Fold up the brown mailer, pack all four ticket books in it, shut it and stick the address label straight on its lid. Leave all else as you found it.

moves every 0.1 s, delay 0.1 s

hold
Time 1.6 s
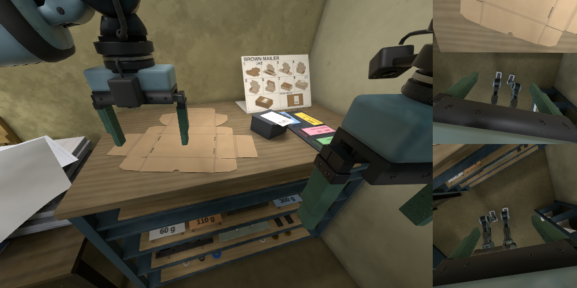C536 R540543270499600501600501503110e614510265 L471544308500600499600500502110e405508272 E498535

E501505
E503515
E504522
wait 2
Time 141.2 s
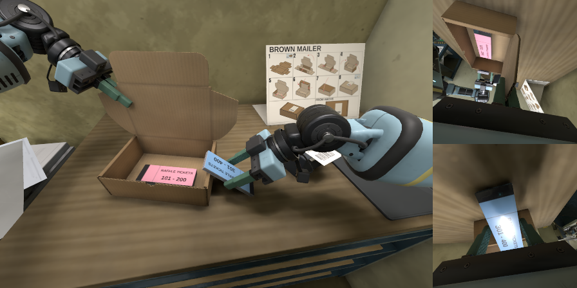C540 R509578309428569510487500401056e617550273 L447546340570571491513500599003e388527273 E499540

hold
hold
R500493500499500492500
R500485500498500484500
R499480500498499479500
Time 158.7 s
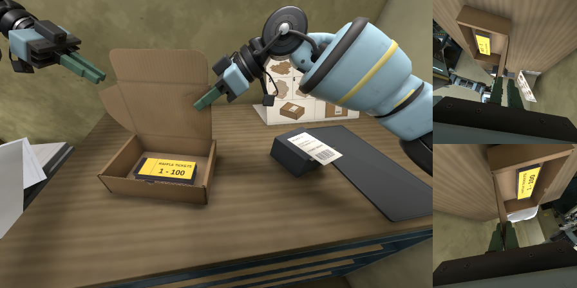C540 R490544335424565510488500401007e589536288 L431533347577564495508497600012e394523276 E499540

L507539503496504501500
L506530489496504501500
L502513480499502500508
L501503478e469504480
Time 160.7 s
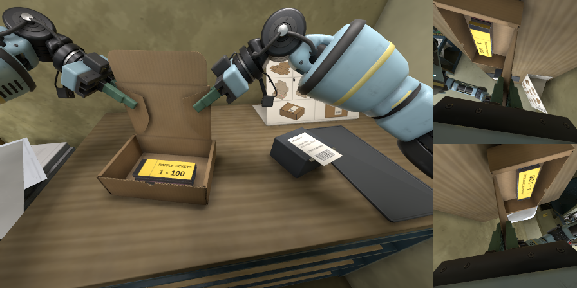C540 R490545335424564508489501401007e589537288 L451546339576564491512500599009e387531273 E499540

L498493500
hold
hold
hold
R502502501 L496495500500499500519
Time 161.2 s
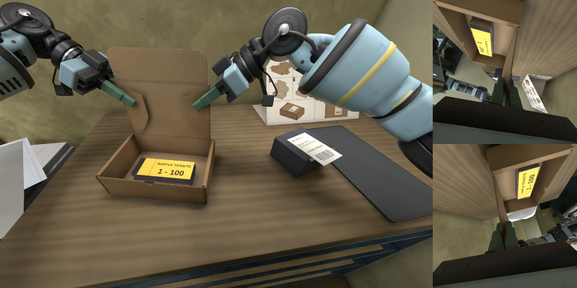C540 R490544335423563509489501401007e589537288 L451544339576564490512500599009e387530273 E499540

L491491501
L482485502501500501500
L474481503501500503500e504483499
L469475507501499505500e511479503
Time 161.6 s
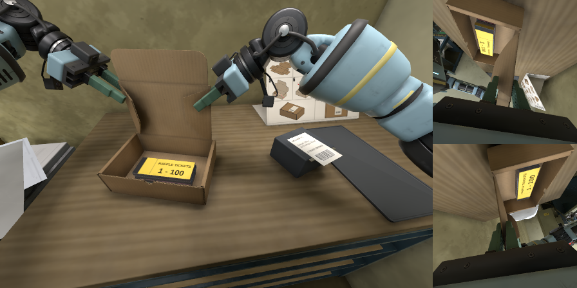C540 R490544335424564510488500401007e590536288 L446540339575566491512500599028e387529273 E499540

L470473511501499505500e520479508
L482480512501499504500
L495489512501499504500
L502492512501499503500
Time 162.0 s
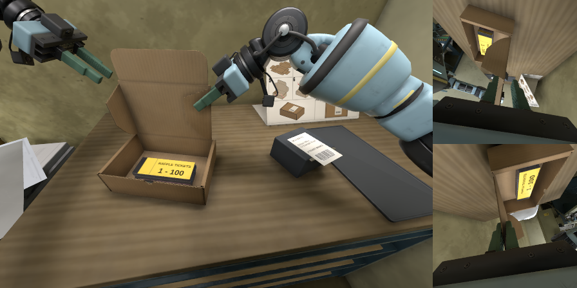C540 R490544335424564510488500401007e589536288 L436530344571570493510499599028e394520275 E499540

L503493512501499503500
L502492512502499503500
L502492511502499502500
L507493508502499503500
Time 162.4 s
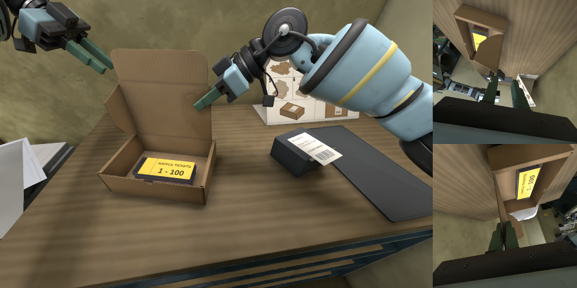C540 R490544335424564510488500401007e589536288 L437527349568573496509497600028e406515279 E499540

L517494505502499504500
L523493502503498504500
L527494500503498504500
L534494498503498505500
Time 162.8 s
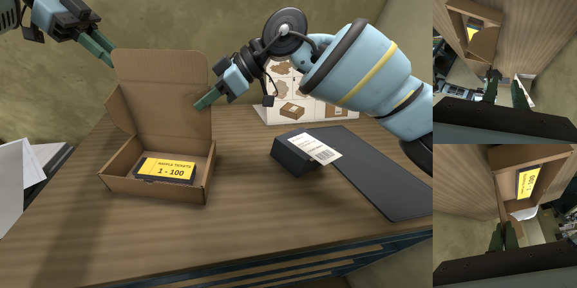C540 R490544335424564510488500401007e589536288 L444524351564577500507494600028e411513280 E499540

L543493496504497506500
L547492495504497507500
L546492495504497507500
L544493495504497506500
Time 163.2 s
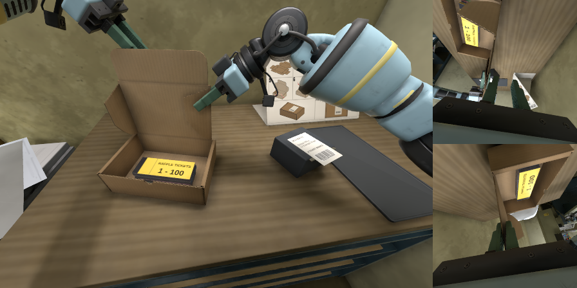C540 R490544335424564510488500401007e589536288 L463521349556582506504490599028e411509279 E499540

L537494495504498505500
L521496487
L505497477
L496499475499500500500
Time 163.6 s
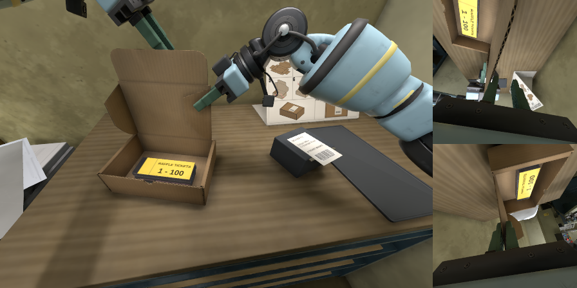C540 R490544335424564509488500401007e589536288 L475519345551585511503485599028e414505278 E499540

L496500477497502500507
L498502481496503500500
L499505483495503500516
L498508485494503501500
